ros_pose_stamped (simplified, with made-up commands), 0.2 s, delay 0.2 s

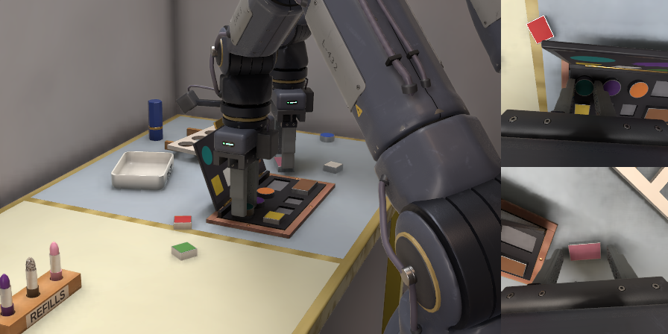R 521 -317 825, 0 0 -100, 63 -78 0, 64. L 464 -93 826, 0 0 -100, 13 -99 0, 27. Camera -68 796 1259, 48 -81 -34, -86 -51 2
right_pose: {position: {x: 0.5210, y: -0.3174, z: 0.8252}, orientation: {x: 0.943, y: 0.332, z: 0.001, w: 0.000}}
right_gripper: {position: 0.0643}
left_pose: {position: {x: 0.4640, y: -0.0926, z: 0.8256}, orientation: {x: -0.998, y: -0.067, z: 0.001, w: 0.001}}
left_gripper: {position: 0.0267}

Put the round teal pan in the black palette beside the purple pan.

right_pose: {position: {x: 0.5209, y: -0.3173, z: 0.8174}, orientation: {x: 0.943, y: 0.332, z: 0.001, w: 0.001}}
right_gripper: {position: 0.0557}
left_pose: {position: {x: 0.4636, y: -0.0929, z: 0.8192}, orientation: {x: -0.998, y: -0.067, z: 0.001, w: 0.001}}
left_gripper: {position: 0.0235}
